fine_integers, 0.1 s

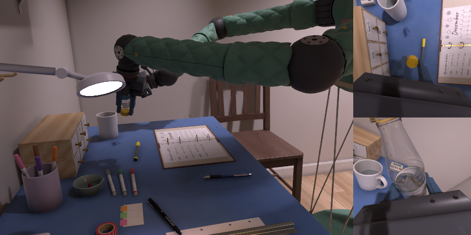R 996 -314 158, 95 -13 -29, 7 -81 59, 58. L 982 13 159, 15 -29 -95, -95 24 -22, 30. Camera 950 973 409, -14 -95 -29, -99 16 -4
99572,-31390,15816,21316,5710,15153,5799,98186,1314,15915,18373,-24260,4954,3048

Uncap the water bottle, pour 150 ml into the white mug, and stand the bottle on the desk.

96610,-30824,16164,22612,5274,16103,4832,97042,3838,15401,18257,-25021,2722,20
